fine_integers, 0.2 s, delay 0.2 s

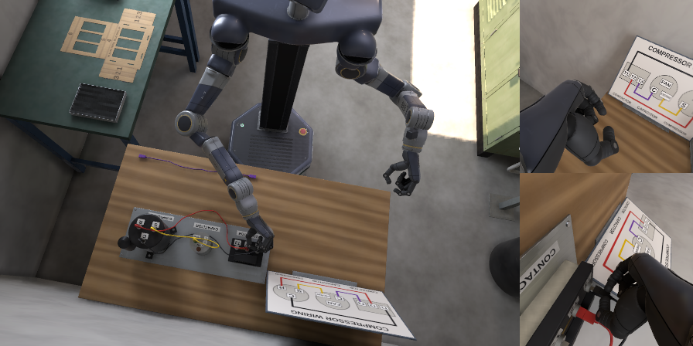R 728 -41 81, 88 -15 -45, 15 99 -5, 2, tips 18 34 106, 18 57 108, 6 45 63, -10 43 55, -22 42 50. L 501 362 264, 51 -57 -64, -75 -67 1, 9, tips 17 -29 107, 18 -64 107, 7 -43 74, -10 -40 66, -21 -39 59. Base. Camera 869 -81 1360, -32 2 -95, -9 99 5
72838,-4119,8071,1140,20345,-1475,159,1793,3421,10641,1842,5677,10824,642,4484,6292,-1001,4344,5539,-2191,4218,5047,50079,36225,26378,23448,-10457,10914,920,1720,-2947,10650,1760,-6427,10746,654,-4308,7385,-982,-3990,6597,-2144,-3944,5941,0,0,0

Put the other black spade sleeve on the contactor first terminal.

72877,-4670,6190,1680,20389,-660,0,2184,6240,8593,2542,3129,8574,643,4483,6302,-1012,4367,5501,-2143,4189,5010,50105,36196,26403,23460,-10461,10902,945,1730,-2940,10651,1748,-6417,10735,653,-4315,7403,-986,-3982,6597,-2082,-3953,5956,-2,-16,0
